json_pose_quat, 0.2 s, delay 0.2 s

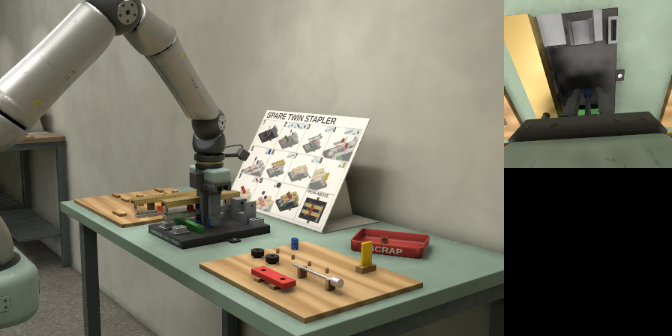R 566 83 42, 0 0 -100, 0 -100 0, 31. Base. Camera -118 -1070 373, 56 81 -16, 82 -57 0
{"arm": {"position": [0.566, 0.083, 0.042], "rotation": [0.001, 1.000, -0.002, 0.002], "gripper": 0.031}, "base": [0.000, 0.000, 0.000]}

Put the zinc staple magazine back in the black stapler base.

{"arm": {"position": [0.566, 0.083, 0.079]}}
